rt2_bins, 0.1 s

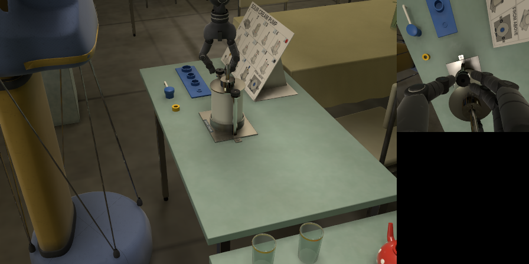R 594 -84 189, 0 0 -100, 98 -19 0, 31, tips 0 -27 176, 15 26 178, -15 26 178. Base. Camera 336 -1520 876, 10 83 -55, 99 -14 -3

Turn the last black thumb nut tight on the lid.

0 128 128 128 128 128 128 213 128 131 128 128 124 128 128 124 128 128 128 128
